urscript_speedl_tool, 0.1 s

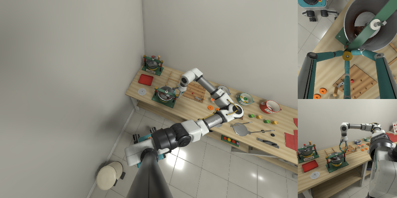R 280 899 433, 0 100 -1, 22 1 97, 23, tips 0 -18 199, 16 8 199, -15 8 199. Camera 1891, 0 92 40, 100 1 0

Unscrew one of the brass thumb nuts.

speedl(in_tool([0.002, -0.007, -0.001, 0.01, -0.01, -1.86]), a=5)
rq_move(243)
set_thumb([0.000, -0.021, 0.000])
set_index([0.019, 0.010, 0.010])
set_middle([-0.011, 0.010, 0.000])
